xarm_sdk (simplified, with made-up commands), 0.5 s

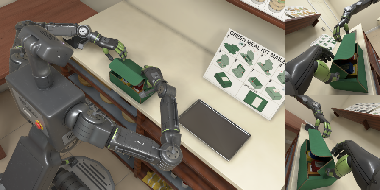R 481 -108 989, 23 50 -84, 37 75 55, 47, tips 14 14 124, 21 76 126, 4 76 125, -12 71 122, -27 73 109. L 484 87 988, 20 -48 -85, -33 79 -52, 49, tips 15 -16 124, 21 -80 125, 4 -80 125, -12 -80 122, -27 -82 109. Base. Camera -323 -769 2084, 50 42 -76, 68 -73 5
right.set_servo_cartesian([481.2, -108.5, 989.2, 146.8, -0.6, 154.5])
right.set_gripper_position(416)
right.move_thumb(13.7, 14.4, 124.1)
right.move_index(20.8, 76.4, 125.6)
right.move_middle(4.0, 76.4, 125.4)
right.move_ring(-12.3, 70.6, 121.9)
right.move_little(-27.3, 73.2, 109.1)
left.set_servo_cartesian([483.8, 86.9, 988.3, -148.5, -0.2, -157.2])
left.set_gripper_position(437)
left.move_thumb(15.0, -15.5, 123.7)
left.move_index(21.4, -79.9, 125.4)
left.move_middle(3.9, -79.8, 125.2)
left.move_ring(-12.5, -79.9, 121.9)
left.move_little(-27.1, -81.9, 109.2)
base.move(0.0, 0.0, 0.0)

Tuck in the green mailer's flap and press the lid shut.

right.set_servo_cartesian([484.6, -83.9, 1065.4, 151.4, -0.8, 143.4])
right.set_gripper_position(445)
right.move_thumb(14.9, 14.0, 124.1)
right.move_index(20.9, 79.4, 125.5)
right.move_middle(4.0, 79.4, 125.4)
right.move_ring(-12.3, 80.6, 121.9)
right.move_little(-27.3, 82.2, 109.1)
left.set_servo_cartesian([534.5, 73.6, 1015.1, -164.8, 0.0, -168.0])
left.set_gripper_position(450)
left.move_thumb(15.0, -14.6, 124.7)
left.move_index(21.5, -80.3, 125.6)
left.move_middle(4.0, -80.3, 125.2)
left.move_ring(-12.5, -80.0, 121.9)
left.move_little(-27.1, -82.0, 109.1)
base.move(-0.1, 0.1, 0.0)
